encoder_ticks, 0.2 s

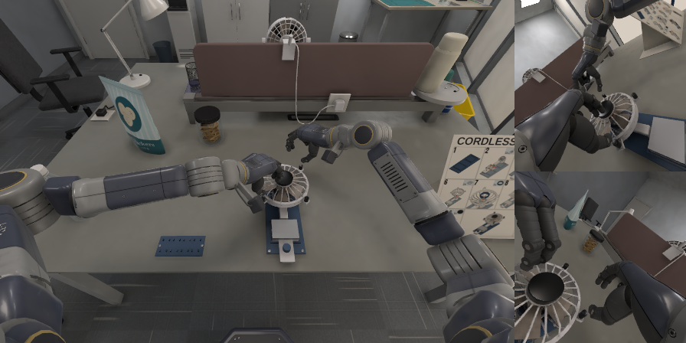R joints 41 56 -61 78 71 -55 -27, 624 -129 135, 22 22 -95, 68 67 31, 40, tips 15 19 124, 24 75 125, 7 74 125, -10 40 66, -21 39 59. L joints 34 77 -98 105 39 -40 46, 498 -34 137, 22 -22 -95, -67 67 -31, 41, tips 16 -19 124, 24 -74 125, 6 -75 125, -10 -40 66, -22 -39 60. Torso joints 509. Base. Head 0 48. Camera 113 -1 618, 67 0 -74, 0 -100 0
2512,2684,1353,2937,2861,1420,1745,40,15,19,124,24,75,125,7,74,125,-10,40,66,-21,39,59,2435,2928,934,3244,2495,1596,2571,41,16,-19,124,24,-74,125,6,-75,125,-10,-40,66,-22,-39,60,509,0,0,2048,2048,2593

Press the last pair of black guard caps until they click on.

2514,2682,1352,2939,2859,1421,1745,41,15,19,124,24,75,125,7,74,125,-10,40,65,-21,39,60,2434,2929,933,3241,2498,1597,2569,40,15,-19,124,24,-74,125,6,-75,126,-10,-40,65,-22,-39,59,509,0,0,2048,2046,2593
